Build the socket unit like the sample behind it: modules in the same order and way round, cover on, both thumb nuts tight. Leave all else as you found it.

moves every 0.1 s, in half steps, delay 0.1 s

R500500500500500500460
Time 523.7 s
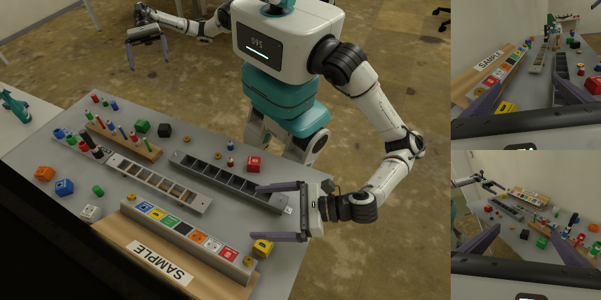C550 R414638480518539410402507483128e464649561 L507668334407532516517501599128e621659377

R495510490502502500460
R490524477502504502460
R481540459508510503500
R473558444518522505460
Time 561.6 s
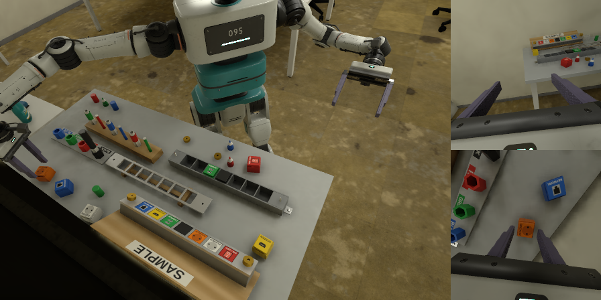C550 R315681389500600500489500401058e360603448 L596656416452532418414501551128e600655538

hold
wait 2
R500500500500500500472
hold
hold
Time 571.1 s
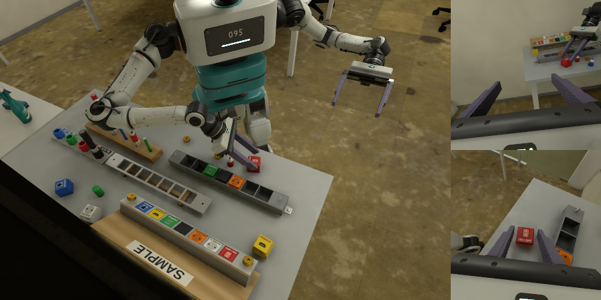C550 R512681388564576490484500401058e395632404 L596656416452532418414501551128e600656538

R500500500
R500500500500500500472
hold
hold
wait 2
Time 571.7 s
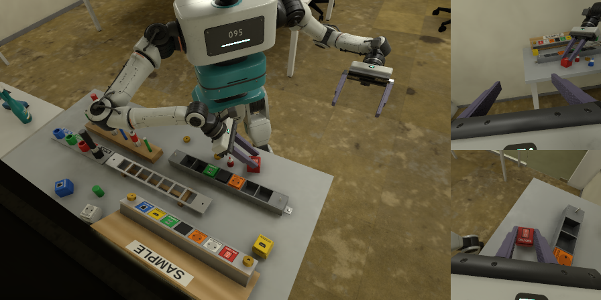C550 R512681388564576490484500401039e395633404 L596656416452532418414501551128e600656538

hold
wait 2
R502480494500508500500
R501462488500522500500
R504454478498544502500
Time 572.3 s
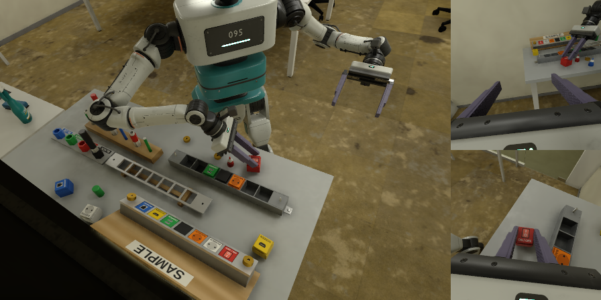C550 R513678387563576487480500402039e395632404 L596656416452532418414501551128e600656538

R505454467498564502500
R505460459500576500500
R504470455500580500500
R504480453500582500500
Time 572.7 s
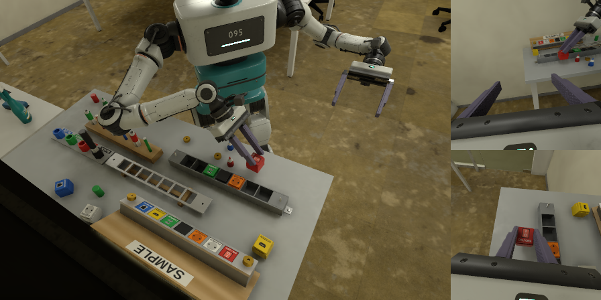C550 R513668378546577455431500428039e410634397 L596656416452532418414501551128e600656538

R502488456500582500500e614490469
R502494456498580500500e614456469
R502498456498580500500e610434471
R500500454500580500500e609426481
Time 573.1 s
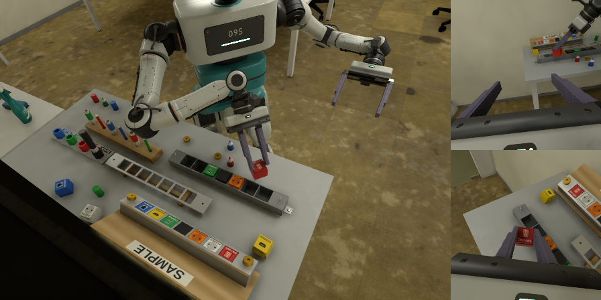C550 R514667368512576437402500481039e434627391 L596656416452532418414501551128e600655538

R500498452500580500500e606428493
R502498450500578500500e597434504
R504502450500570498500e589442513
R505508459500550498500e565462515
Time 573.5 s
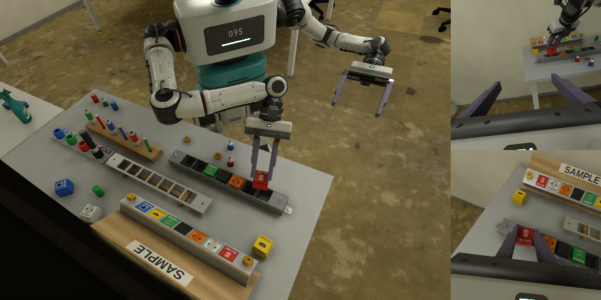C550 R515667357475576441407499538039e456613391 L596656416452532418414501551128e600655538

R504516472500528498500e539476511
R501516484498512498500e514486505
R499510492e506492502
R500506498
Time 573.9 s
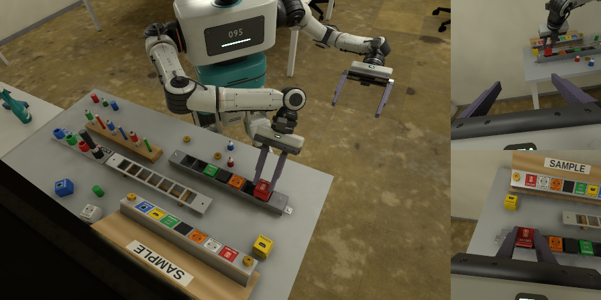C550 R515670353468576444413500550039e462609393 L596656416452532418414501551128e600655538

hold
hold
hold
R502502502
R504506502
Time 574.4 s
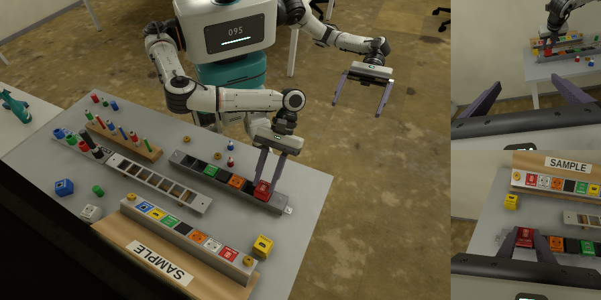C550 R515670353468576444413500550039e462609393 L596656416452532418414501551128e599654538

R502510502
R500512502
R500514500
R500514500
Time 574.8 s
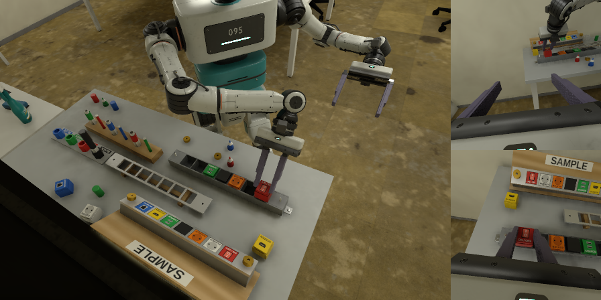C550 R515672354468576444413500550039e463611393 L596656416452532418414501551128e599654538

R500508500
hold
hold
R500510500
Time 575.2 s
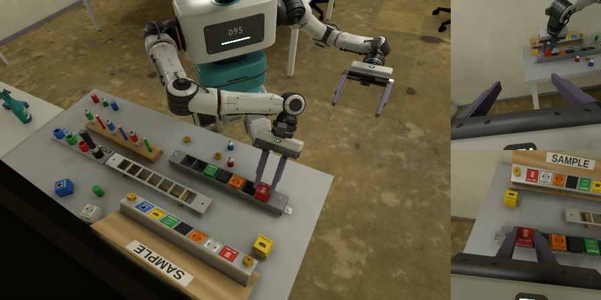C550 R515674354468576444413500550039e463611393 L596656416452532418414501551128e599654538

R500522500500500498500
R500526500
R500522500
R500516500
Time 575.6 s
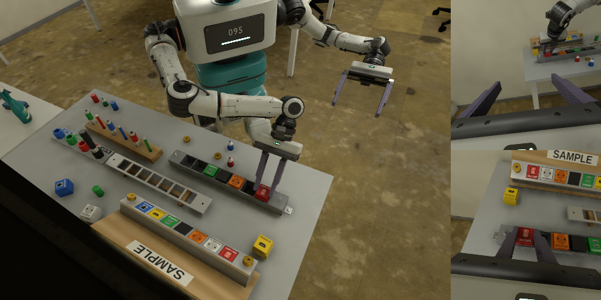C550 R515678354469576444413501550039e462614393 L596656416452532418414501551128e599654538

R500510500500500500510
R500504500
hold
hold
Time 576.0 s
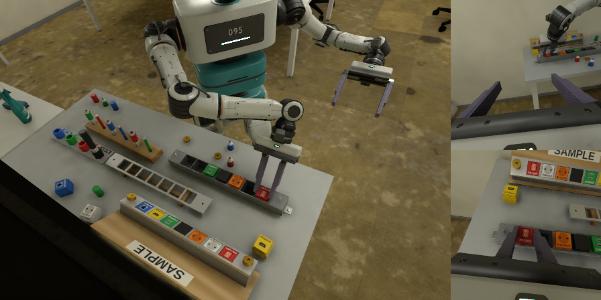C550 R515680354469576444413501550044e463614393 L596656416452532418414501551128e599654538

hold
hold
R492478503500502500500
R480452506500506500509
R454432504500512500500e471440484
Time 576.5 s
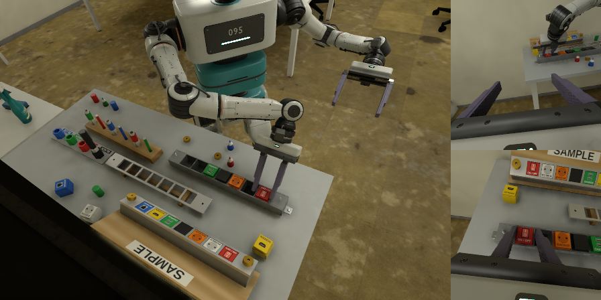C550 R515678354468576444414501550049e462614393 L596656416452532418414501551128e599654538

R428426500500518500500e459414485
R405440494500526500500e445404490
R391462493502530500500e440410497
R381480492502532502500e436434499
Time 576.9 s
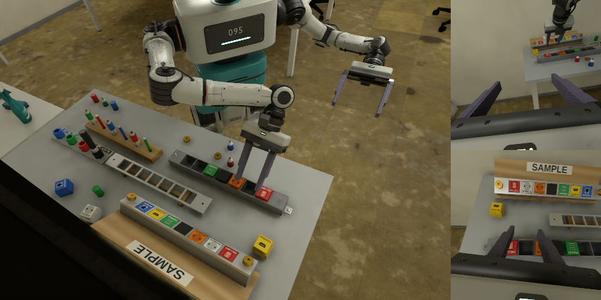C550 R498663354460576449422502563058e449593390 L596656416452532418414501551128e600654538

R379492492502534502500
R379500492502538500500e428486498
R379500492500540500500e434480503
R381500492500540502500e436486505
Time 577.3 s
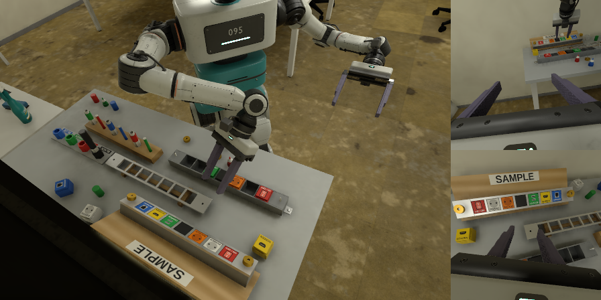C550 R471662352449577462442501581058e433587390 L596656416452532418414501551128e599654538

R383500492500538502500e434498505
R383500490500540502500
R383500492502540500500
R385500491502538500500
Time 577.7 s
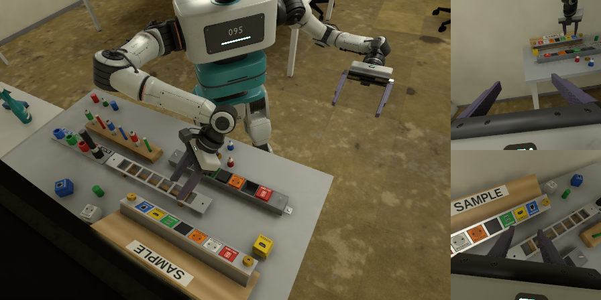C550 R445662350439577479468501595058e418587392 L596656416452532418414501551128e599654538

R383498492500538502500
R385500491500538502500
R387500491500536500500
R387500491500534500500
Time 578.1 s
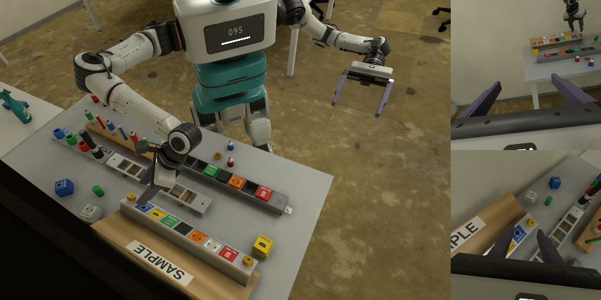C550 R423662348436577496493500600058e408589395 L596656416452532418414501551128e599654538

R385502491498532502500e463506515
R387510491498528502500e465512515
R391518491500526500500e469522513
R399538492500524500500e478534506
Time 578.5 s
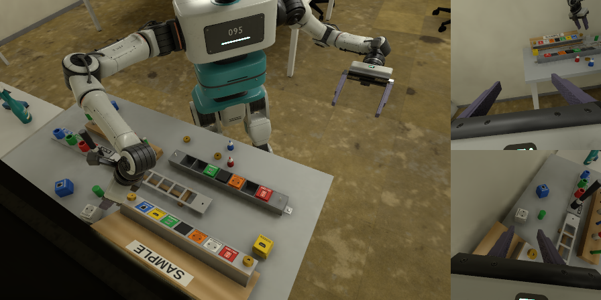C550 R398663347437577511518500598058e399592399 L596656416452532418414501551128e599654538

R411554493500520502500e490534503
R435554495498512502500
R460542499
R482522499498502500500
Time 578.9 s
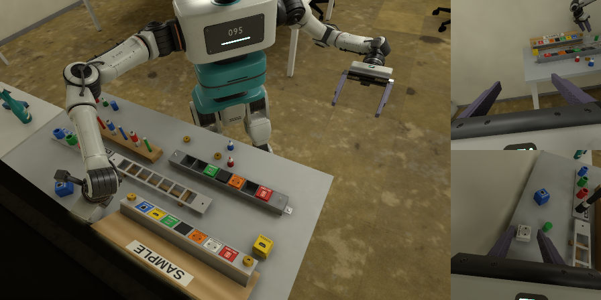C550 R378673346439577522533499594058e396599399 L596656416452532418414501551128e600654538

hold
R502500498
R502500500500498500500
R500502500
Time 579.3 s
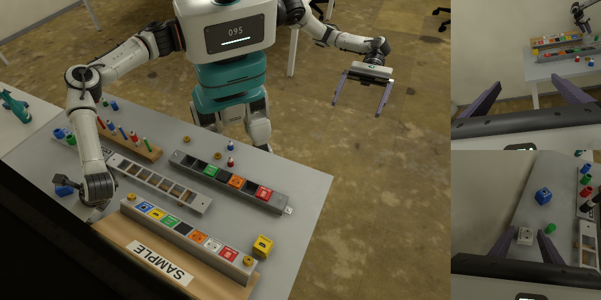C550 R376676346440577522534500594058e396600399 L596656416452532418414501551128e600654538

R496512500
R492524503
R490526505
R492520503
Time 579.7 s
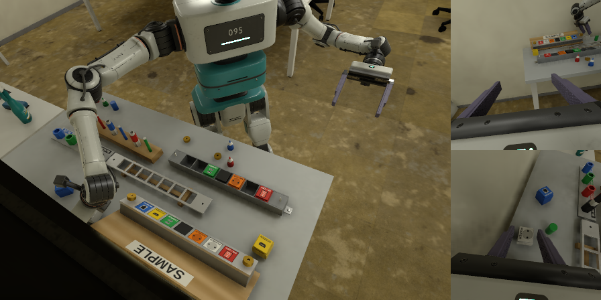C550 R375679346439577521533500594058e395602399 L596656416452532418414501551128e600654538

R496510500500498500500
hold
hold
R500498500500500500472
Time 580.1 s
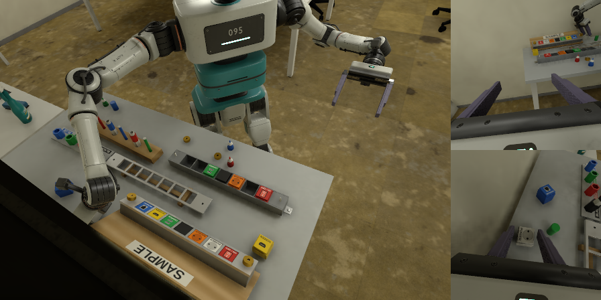C550 R374681346439577521533500595058e395602400 L596656416452532418414501551128e600654538

hold
hold
hold
hold
hold
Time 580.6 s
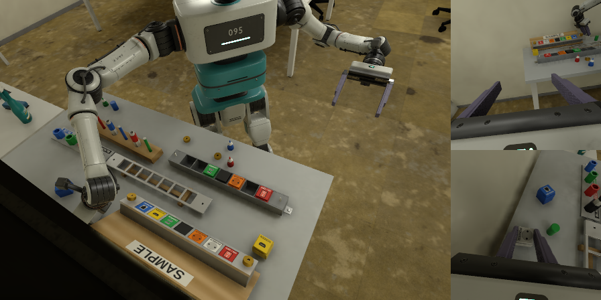C550 R374681346439577521533500595039e395602400 L596656416452532418414501551128e600654538

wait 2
R506480502500496500500
R512454501500490500500
R524428502500480500500
R536412503500468500500
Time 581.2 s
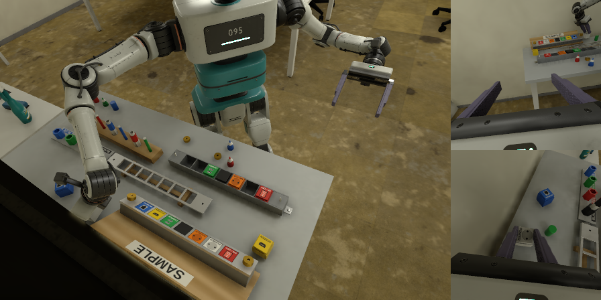C550 R377672346438577515524500597039e391597402 L596656416452532418414501551128e600654538

R550410504500456500500
R561416505502450500500
R575436508502448500500e482468524
R587458509502444500500
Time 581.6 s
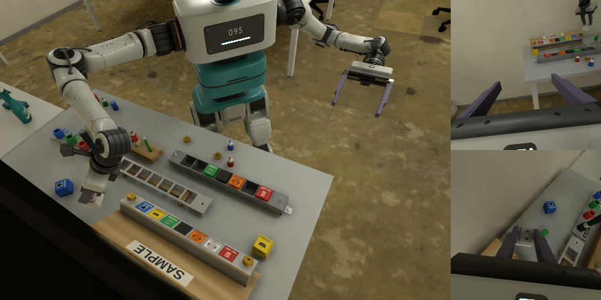C550 R390654347436577492488501599039e385590409 L596656416452532418414501551128e600654538

R595480508502442502500
R599494508502440500500
R599500508500438498500
R597502508500436498500e495490508
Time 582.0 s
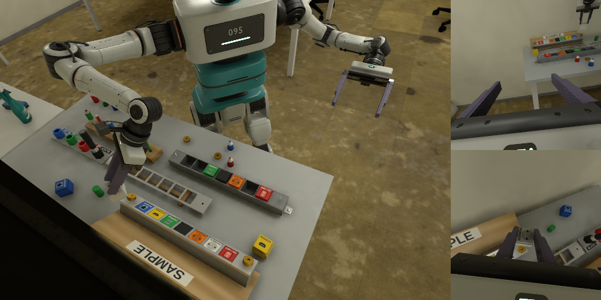C550 R412651349446576464445500583039e384588411 L596656416452532418414501551128e600654538

R597502508502436498500
R599500508502434500500
R599500510502434500500
R597502510500434498500
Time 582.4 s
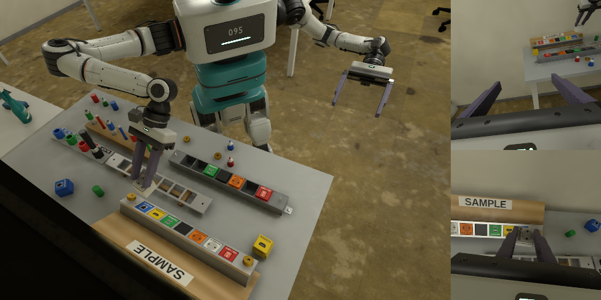C550 R433651351469576443412499547039e383587412 L596656416452532418414501551128e600654538

R597502510500432498500e489502511
R599502510502432498500
R601500512502434498500
R601500512500434498500
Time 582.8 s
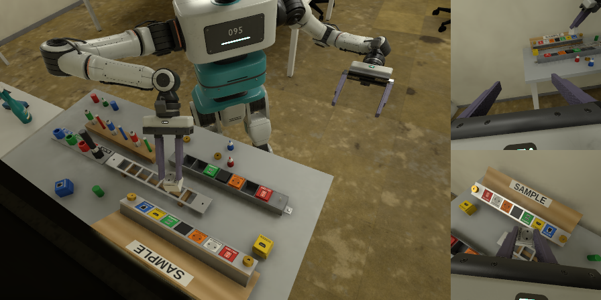C550 R455651353501577436400500498039e382587413 L596656416452532418414501551128e600654538

R603500514500434498500e504496498
R605500513500436498500
R605500513500438500500
R605506513502440500500
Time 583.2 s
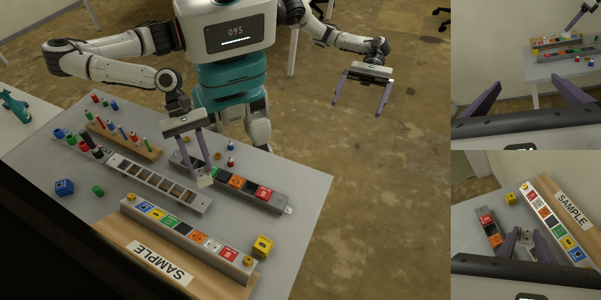C550 R478651357531577444413499451039e385586410 L596656416452532418414501551128e600654538

R608518515502442498500e540494469
R603536514500446498500e549502462
R587556513500452498500e551512462
R571568510500460498500
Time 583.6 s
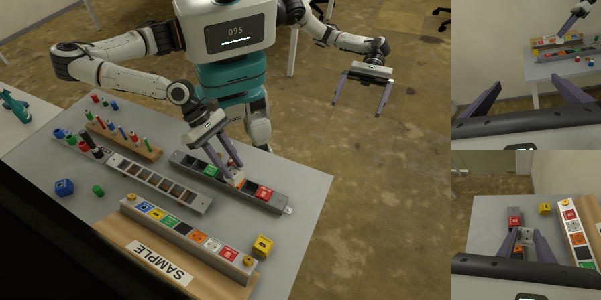C550 R500659360551577461440500420039e395586402 L596656416452532418414501551128e600654538

R547562506500474500500
R524548504500486500500
R508530501
R502516500
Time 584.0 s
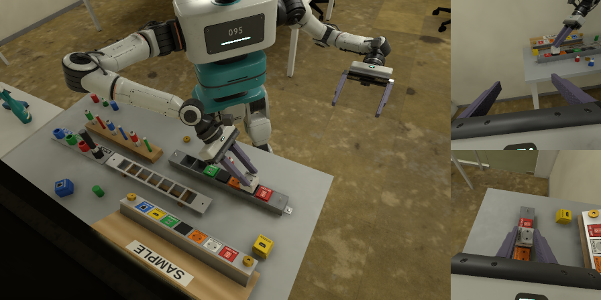C550 R507669361556576468451500413039e400591398 L596656416452532418414501551128e600654538

hold
hold
hold
R500502498
R500506498
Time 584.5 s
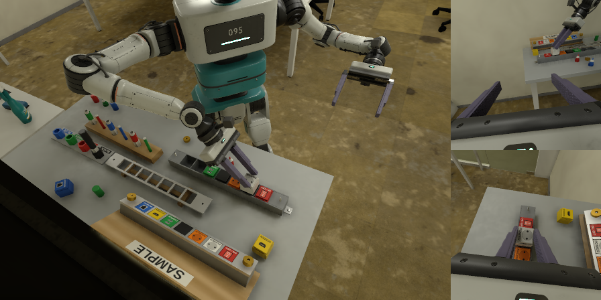C550 R507670361556577468451500413039e401592398 L596656416452532418414501551128e600654538

R500510500
R500512500
R500514500
R500514502
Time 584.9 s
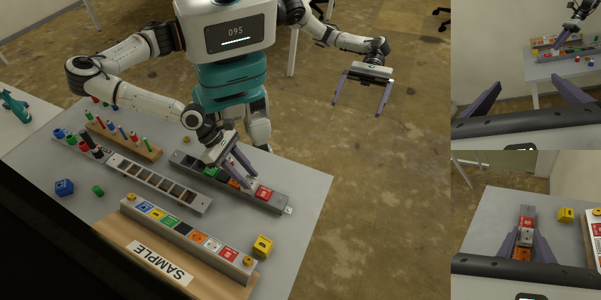C550 R507672361556577468451500413039e401593397 L596656416452532418414501551128e600654538

R500508502
hold
hold
R498512500502498500500
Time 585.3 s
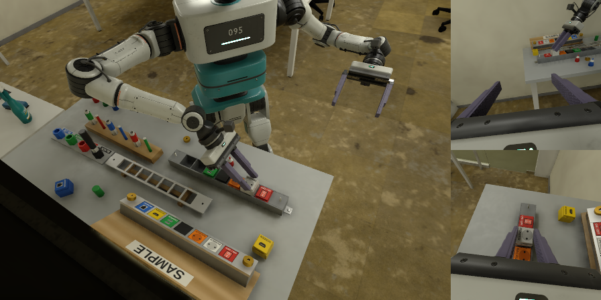C550 R507673361556576468451500413039e401594397 L596656416452532418414501551128e600654538

R498522500
R498526500
R500524500500500500500e506510496
R500518502e504502498
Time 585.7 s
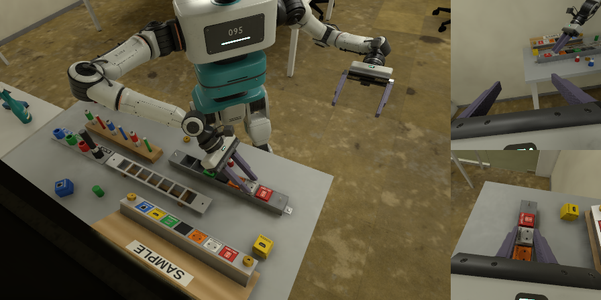C550 R507679361557576469451500413039e402597396 L596656416452532418414501551128e599654538

R500510500500500500510
hold
R498504500
hold
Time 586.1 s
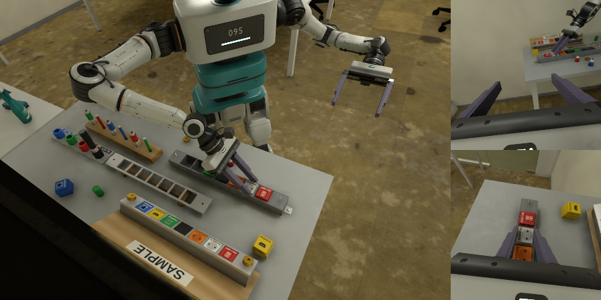C550 R507679361557576469451500413040e402597396 L596656416452532418414501551128e600655538

hold
hold
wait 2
R499488482
R499476460500502500509
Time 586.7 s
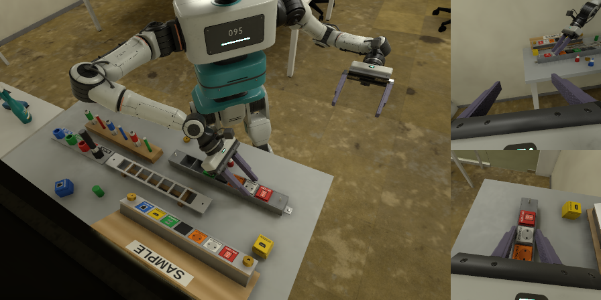C550 R507680360557576469451501413049e402596396 L596656416452532418414501551128e600655538

R502476430500504500500
R505474387496506500500
R511490391500506500500e549498480
R515490392500508500500
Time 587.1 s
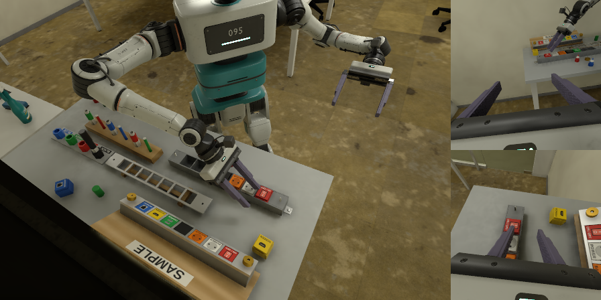C550 R508675343556577468449501414058e409594394 L596656416452532418414501551128e600654538

R515494392498506500500
R516500396498506500500
R514508421
R512510447
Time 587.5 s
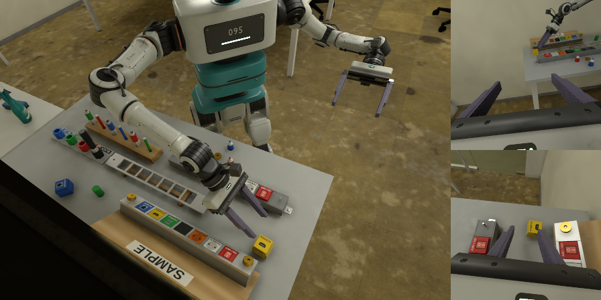C550 R511674321554577465445501416058e420601390 L596656416452532418414501551128e599654538

R506508473
hold
hold
hold
